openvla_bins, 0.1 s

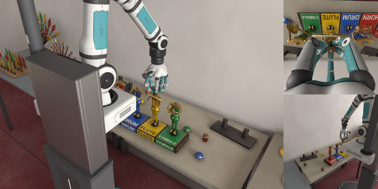R 72 -24 1249, -1 85 53, 2 -53 85, 23, tips 0 -18 146, 19 -6 146, 12 17 146, -11 16 146, -17 -5 146. Base. Camera 905, 0 -85 -53

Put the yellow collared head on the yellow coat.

128 129 128 128 128 128 11 128 119 133 140 124 137 136 137 135 120 137 135 116 124 137 128 128 128
